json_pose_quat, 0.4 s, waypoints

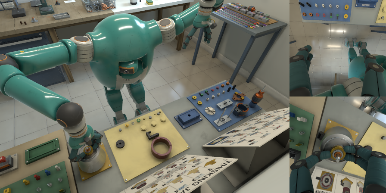R 485 -347 84, -1 0 -100, -45 89 0, 28, tips 0 -24 129, 12 21 130, -12 22 130. L 258 314 274, 0 0 -100, 0 -100 0, 126, tips 0 75 145, 12 -74 147, -12 -74 147. Base. Camera 849 -295 709, -61 32 -72, 46 89 1
{"right": {"position": [0.485, -0.347, 0.084], "rotation": [0.004, 0.230, -0.973, 0.000], "gripper": 0.028, "thumb": [0.000, -0.024, 0.129], "index": [0.012, 0.021, 0.130], "middle": [-0.012, 0.022, 0.130]}, "left": {"position": [0.258, 0.314, 0.274], "rotation": [0.000, -1.000, -0.001, 0.002], "gripper": 0.126, "thumb": [0.000, 0.075, 0.145], "index": [0.012, -0.074, 0.147], "middle": [-0.012, -0.074, 0.147]}, "base": [0.000, 0.000, 0.000]}

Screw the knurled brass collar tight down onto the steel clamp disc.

{"right": {"position": [0.486, -0.348, 0.083], "rotation": [0.003, 0.007, -1.000, 0.001], "gripper": 0.013, "thumb": [0.000, -0.016, 0.127], "index": [0.012, 0.014, 0.127], "middle": [-0.012, 0.013, 0.126]}, "left": {"position": [0.259, 0.314, 0.274]}}
